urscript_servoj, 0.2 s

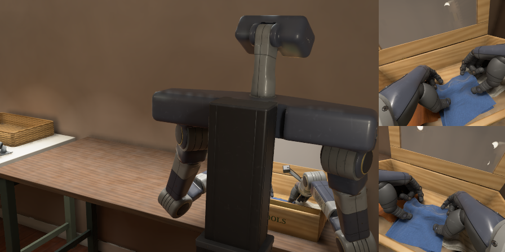R joints 18 23 -50 85 13 -49 42, 555 11 851, 11 45 -89, 99 0 12, 28, tips 15 17 124, 15 77 125, 7 44 74, -10 40 65, -21 39 59. L joints 47 26 -67 89 31 -49 27, 555 92 851, 10 -45 -89, -99 1 -11, 28, tips 15 -17 124, 15 -76 125, 7 -43 74, -10 -41 64, -22 -39 59. Torso joints 605. Base. Camera -931 -275 1538, 87 43 -25, 45 -89 2
servoj([0.3175, 0.4016, -0.8680, 1.4849, 0.2261, -0.8638, 0.7255]) # right
rq_move(179) # right
set_thumb([0.015, 0.017, 0.124]) # right
set_index([0.015, 0.077, 0.125]) # right
set_middle([0.007, 0.044, 0.074]) # right
set_ring([-0.010, 0.040, 0.065]) # right
set_little([-0.021, 0.039, 0.059]) # right
servoj([0.8275, 0.4540, -1.1766, 1.5535, 0.5362, -0.8531, 0.4714]) # left
rq_move(181) # left
set_thumb([0.015, -0.017, 0.124]) # left
set_index([0.015, -0.076, 0.125]) # left
set_middle([0.007, -0.043, 0.074]) # left
set_ring([-0.010, -0.041, 0.064]) # left
set_little([-0.022, -0.039, 0.059]) # left
set_torso([0.605])
set_base([0.000, 0.000, 0.0000])

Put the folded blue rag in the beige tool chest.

servoj([0.3061, 0.4314, -0.8597, 1.4678, 0.2653, -0.8988, 0.7302]) # right
rq_move(182) # right
set_thumb([0.015, 0.017, 0.125]) # right
set_index([0.015, 0.076, 0.125]) # right
set_ring([-0.010, 0.040, 0.066]) # right
set_little([-0.021, 0.039, 0.060]) # right
servoj([0.8009, 0.4824, -1.1632, 1.5383, 0.5539, -0.8805, 0.4930]) # left
set_thumb([0.015, -0.018, 0.124]) # left
set_index([0.015, -0.077, 0.125]) # left
set_middle([0.007, -0.044, 0.075]) # left
set_ring([-0.010, -0.041, 0.066]) # left
set_little([-0.021, -0.039, 0.060]) # left
